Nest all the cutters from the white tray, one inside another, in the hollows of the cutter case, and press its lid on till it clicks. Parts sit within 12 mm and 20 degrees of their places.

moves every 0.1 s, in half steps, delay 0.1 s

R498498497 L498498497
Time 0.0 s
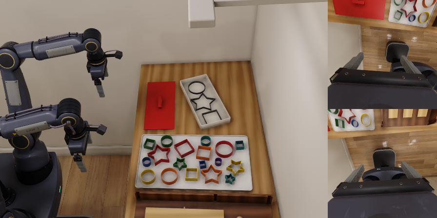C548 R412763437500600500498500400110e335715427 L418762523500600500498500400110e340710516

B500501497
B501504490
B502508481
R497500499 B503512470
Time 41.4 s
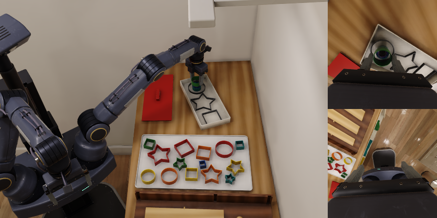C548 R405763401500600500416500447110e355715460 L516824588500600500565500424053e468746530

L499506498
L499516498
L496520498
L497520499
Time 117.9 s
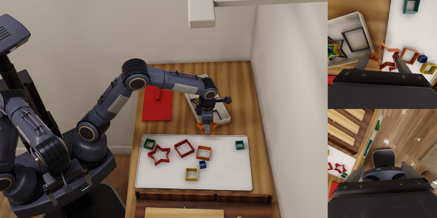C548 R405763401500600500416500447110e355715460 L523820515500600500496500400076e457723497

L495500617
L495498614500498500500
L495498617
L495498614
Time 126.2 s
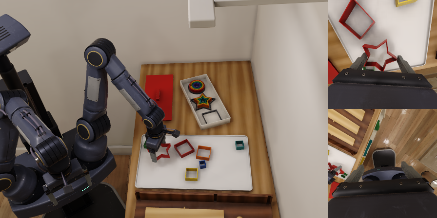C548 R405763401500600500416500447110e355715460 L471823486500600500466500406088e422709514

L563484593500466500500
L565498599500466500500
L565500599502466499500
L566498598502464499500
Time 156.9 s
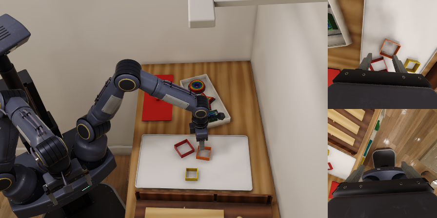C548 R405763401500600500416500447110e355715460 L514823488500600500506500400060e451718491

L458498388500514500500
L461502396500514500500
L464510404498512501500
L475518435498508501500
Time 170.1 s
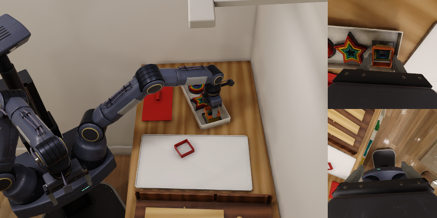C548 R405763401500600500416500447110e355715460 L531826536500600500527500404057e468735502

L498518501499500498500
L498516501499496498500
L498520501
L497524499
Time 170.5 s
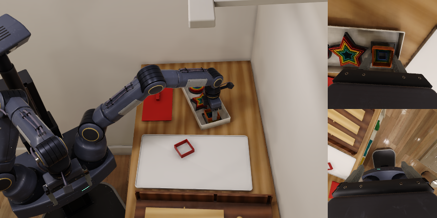C548 R405763401500600500416500447110e355715460 L531830536500600499527499404057e470736502

L497516499
hold
hold
L498498501500500500510
L498498501500500500508
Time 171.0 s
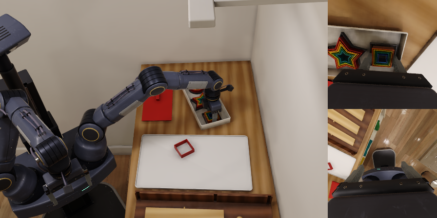C548 R405763401500600500416500447110e355715460 L531833536500600499527499404057e471738502

hold
hold
hold
hold
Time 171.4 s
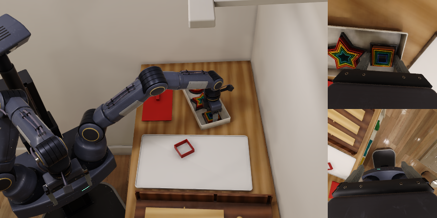C548 R405763401500600500416500447110e355715460 L531833536500600500527500404065e471738502

hold
hold
L496478501
L492458496500500500511
L478446474502496499500
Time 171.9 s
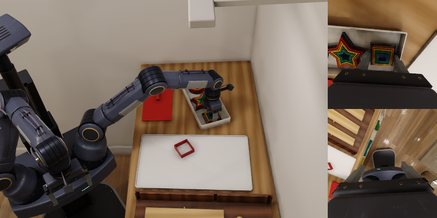C548 R406763401500600500416500447110e355715460 L531831536500600500527500404065e470737502

L458452449500492500500
L442468428500490500500
L434486417500488500500
L429496410500488500500
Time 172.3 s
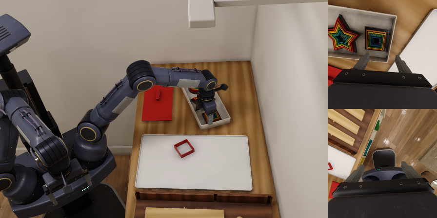C548 R405763401500600500415500447110e355715460 L520823523501600500534500406076e458724497

L427498410500488500500
L428498411498488501500e442462489
L427498410498488501500
L432504413498488501500
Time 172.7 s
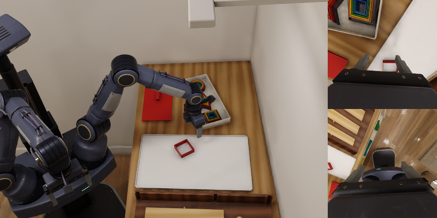C548 R405763401500600500416500447110e355715460 L508823506501600500541500409076e448717496

L441510427500488500500
L457518447
L477522472500496500500
L489516491
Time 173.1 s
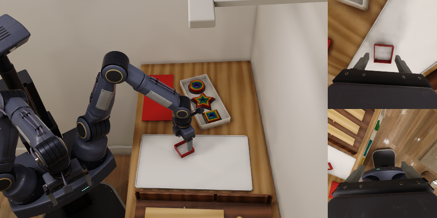C548 R405763401500600500416500447110e355715460 L497826493501600500547500412076e440713496

hold
L497498499
hold
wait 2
L498512501
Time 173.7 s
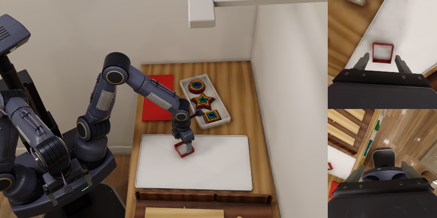C548 R405763401500600500416500447110e355715460 L497828492500600500547500412076e441713495

L498526501
L498532501
L497524499
hold
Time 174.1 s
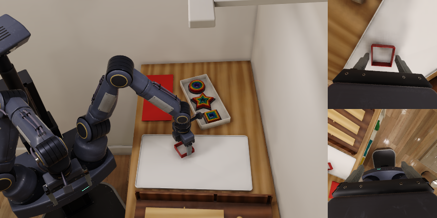C548 R406763401500600500416500447110e355715460 L497833492500600500547500412076e445715492

L497502499500500500500
L498498501
L498500501500500500485
hold
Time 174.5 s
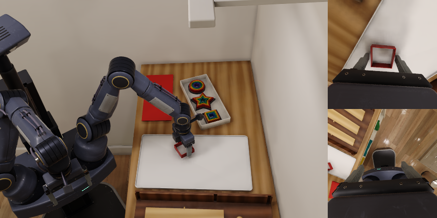C548 R405763401500600500416500447110e355715460 L497834492500600500547500412076e445716491

hold
hold
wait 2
L497496499500500500494
hold
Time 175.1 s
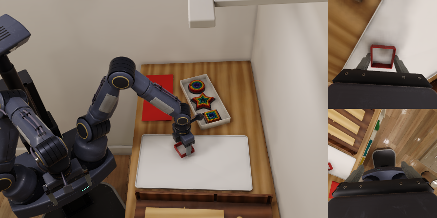C548 R405763401500600500416500447110e355715460 L497834492500600500547500412065e446716491

L498498501
hold
hold
L497468499
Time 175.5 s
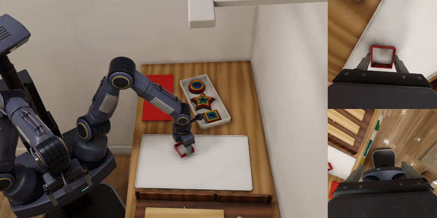C548 R405763401500600500416500447110e355715460 L497834492500600500547500412065e446716491

L498440501500498500500
L504434509500490500500
L512450521500480500500
L521468531500470500500
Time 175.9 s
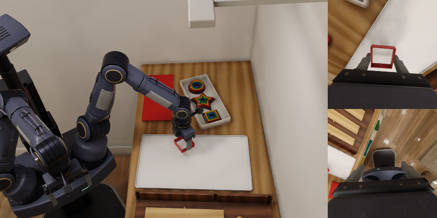C548 R405763401500600500416500447110e355715460 L498824494500600500551500414065e440713496

L529480539500464500500
L532490544500462500500
L530496545500462500500
L530498545500462500500
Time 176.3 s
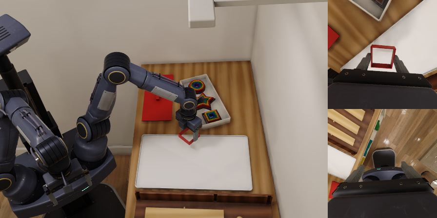C548 R405763401500600500416500447110e355715460 L505821503500600500573500432065e443714494

L529498543501462497500
L532498544501462497500
L532498544500462500500
L532498544500462500500
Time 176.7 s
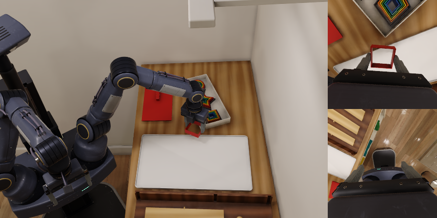C548 R405763401500600500416500447110e355715460 L511821510500600500587500452065e448717492

L529498543500462500500
L529498543501462497500
L530498545501462497500
L529498543500464500500
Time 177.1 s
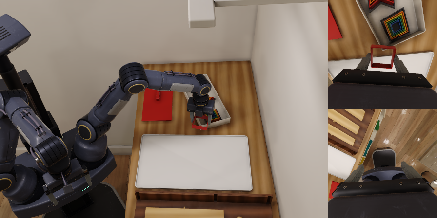C548 R405763401500600500416500447110e355715460 L519821520500600500598500480065e457723490

L532498544500462500500
L531498542500462500500
L530500545499462498500
L530502545499462498500
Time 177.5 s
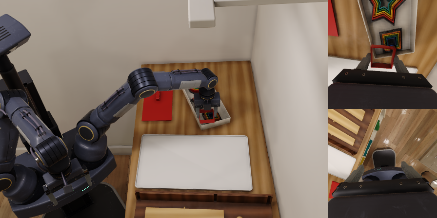C548 R405763401500600500416500447110e355715460 L526821529500600500600500507065e465730491

L529508543502464499500
L522514533502474499500
L515518522500484500500
L505512511499492498500
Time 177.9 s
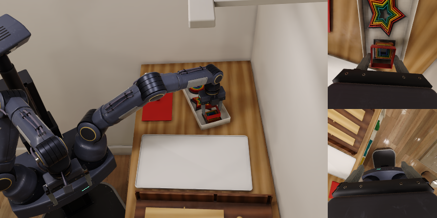C548 R406763401500600500416500447110e355715460 L531823535500600500597500526065e470736493

hold
hold
hold
L500506500
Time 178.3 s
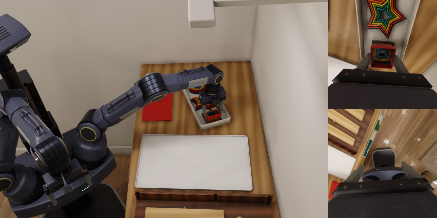C548 R405763401500600500416500447110e355715460 L531824536500600500596500528065e471738494

L500514500
L498518501
L496518501
L498518501
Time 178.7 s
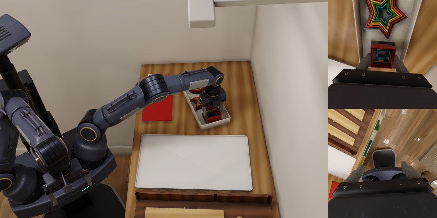C548 R405763401500600500416500447110e355715460 L531828536500600500596500528065e472739494

L498516501
L498518501
L497522499
L497516499
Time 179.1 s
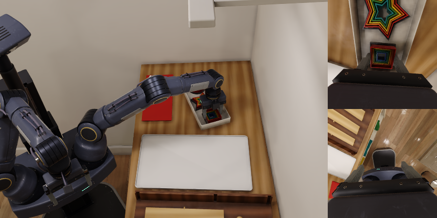C548 R405763401500600500416500447110e355715460 L531832536500600500596500528065e473741494

L497506499500500500500
hold
hold
L498496501500500500510
L498496501500500500508
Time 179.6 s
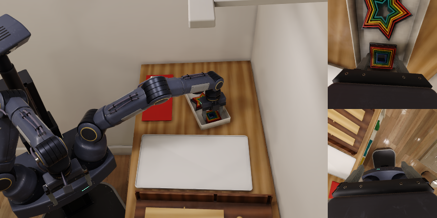C548 R405763401500600500416500447110e355715460 L531834536500600500596500528065e474742494

hold
hold
hold
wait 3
L497480499
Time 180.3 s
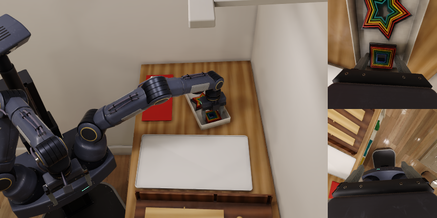C548 R405763401500600500416500447110e355715460 L532833536500600500596500528073e474742494

L496460501500502500521
L486448507500512500500
L472454516500522500500
L461468524500532500500
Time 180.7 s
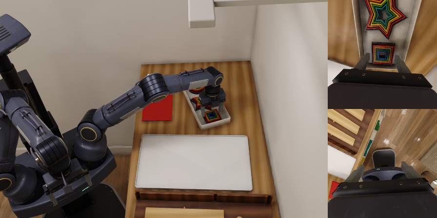C548 R405763401500600500416500447110e355715460 L529825538500600500598500521084e470737495

L451482528500538500500
L450492529500540500500
L450496529500540500500
L448498530500540500500
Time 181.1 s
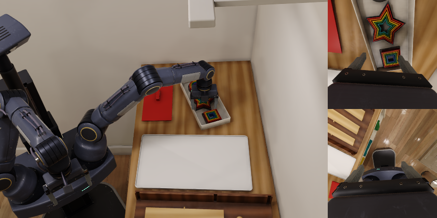C548 R405763401500600500416500447110e355715460 L521823543500600500600500496094e466732498

L448498530500540500500
L448498530500540500500
L450498529500540500500
L450498529500540500500
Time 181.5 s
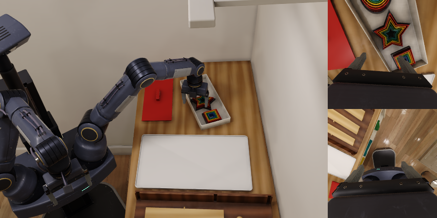C548 R405763401500600500416500447110e355715460 L511823549500600500595500468094e461727502

L448498530501542502500
L448498530501540502500
L450498529500540500500
L449498532500540500500
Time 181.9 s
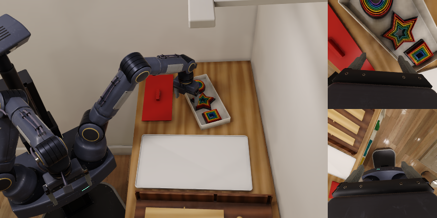C548 R405763401500600500416500447110e355715460 L501823555500600500582500442094e456723506

L450498529500540500500
L450498529500540500500
L450498529500540500500
L450498529500540500500
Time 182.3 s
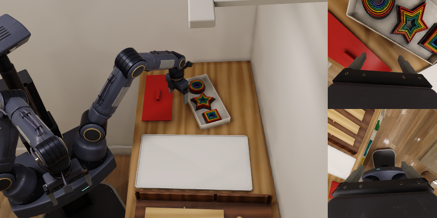C548 R405763401500600500416500447110e355715460 L491823561500600500562500421094e451721510

L448498530500540500500
L450498529500540500500
L451498528501540502500
L451498528501540502500
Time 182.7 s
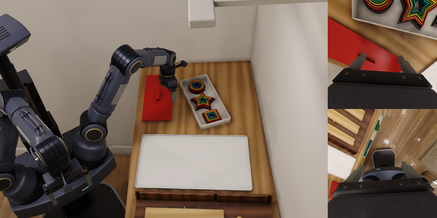C548 R405763401500600500416500447110e355715460 L480823568500600500533500406094e447719513

L450500529500540500500
L451502531500540500500
L451506528500538500500
L460514522500530500500
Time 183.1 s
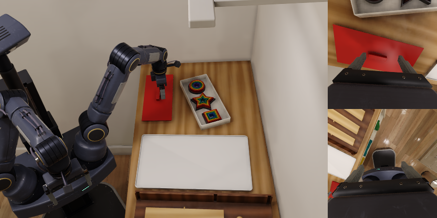C548 R405763401500600500416500447110e355715460 L472823574500600500509500400094e446719515

L470520516500520500500
L486514507
hold
hold
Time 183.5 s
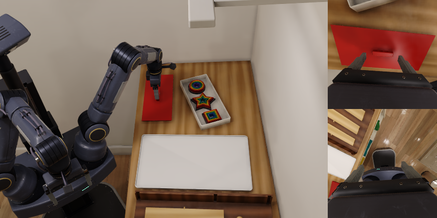C548 R405763402500600500416500447110e355715460 L467827576500600500497500400094e447720518

hold
hold
hold
L499500498
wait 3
L499512498500502500500
L498526497
L498534497
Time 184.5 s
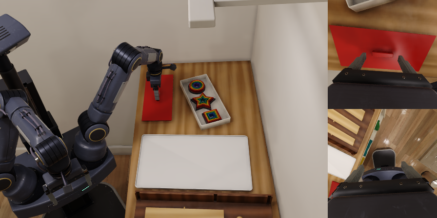C548 R405763401500600500416500447110e355715460 L467830576500600500496500400094e448721518

L497530499
L497522499
L497512499
L499504498
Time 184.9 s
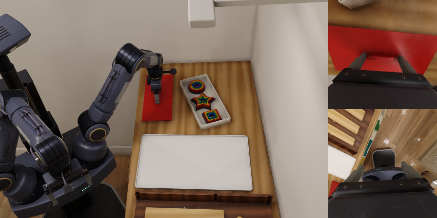C548 R405763402500600500416500447110e355715460 L467835576500600500496500400094e451723520

hold
hold
L497498499500500500466
hold
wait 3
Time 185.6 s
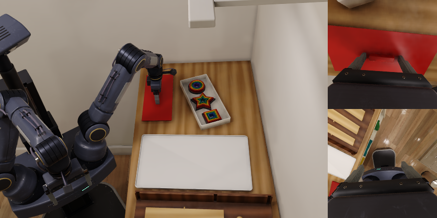C548 R405763401500600500416500447110e355715460 L467835576500600500496500400093e451724520

hold
hold
hold
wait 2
L500466500
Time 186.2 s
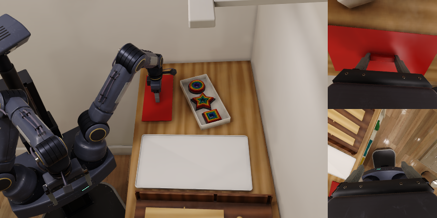C548 R405763401500600500416500447110e355715460 L467835576500600500496500400069e451724520

L503434501
L522420497502496499500
L548434492500490500500
L577460489500486500500
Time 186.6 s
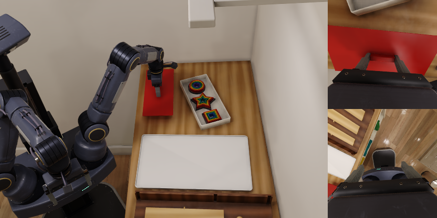C548 R405763401500600500416500447110e355715460 L470823575500600500498500400069e446719517

L592484486500486500500
L601496485500486500500
L599498486499484498500
L599498486499484498500
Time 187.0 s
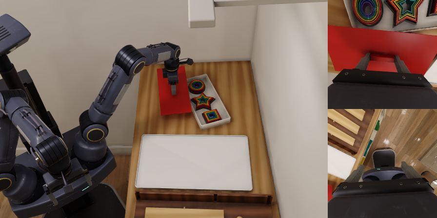C548 R405763402500600500416500446110e355715460 L492820572499600500510500401069e453724515

L601498485501484497500
L601498485502484499500e556548493
L601498485500484500500
L592502486500488500500
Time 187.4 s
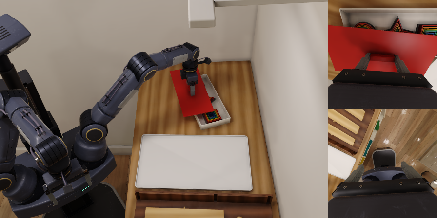C548 R405763401500600500416500447110e355715460 L513820569499600500522500402069e464733514

L580504489501488497500
L555508492501492497500
L533510495
L513508498
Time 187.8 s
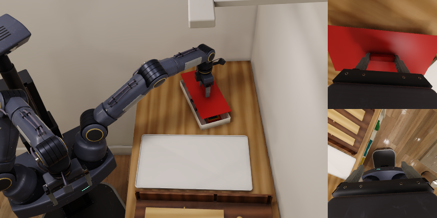C548 R405763401500600500416500447110e355715460 L525821567500600500528500404069e470740515

hold
hold
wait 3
L496496501
hold
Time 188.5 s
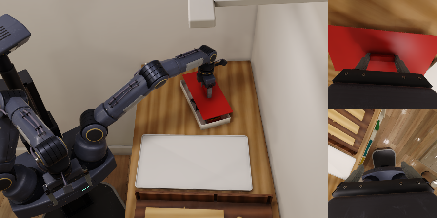C548 R405763401500600500416500447110e355715460 L527822567500600500527500404069e471742515

hold
L498496501
hold
L496498498
L487504485502498496500
L479508473504498495500
